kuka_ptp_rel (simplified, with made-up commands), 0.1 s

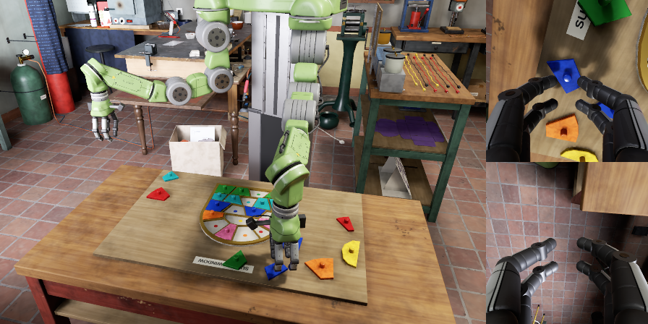R joints 36 -5 72 50 110 160 48, 441 -458 107, 0 0 -100, 90 44 0, 26, tips 18 -21 146, 18 21 147, -18 21 146, -18 -21 146. L joints 22 30 50 15 39 -117 56, 605 407 49, 0 0 -100, -78 -62 0, 26, tips 18 21 147, 18 -21 147, -18 -20 147, -18 20 146. Torso joints 747. Base. Camera 1224 714 716, -72 -49 -49, -56 83 -1

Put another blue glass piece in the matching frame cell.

R: GRIP(26.9)
L: PTP_REL {A1 -0.01, A2 0.11, A3 -0.70, A4 0.12, A5 -0.37, A6 0.69, A7 -0.36}
L: GRIP(15.4)
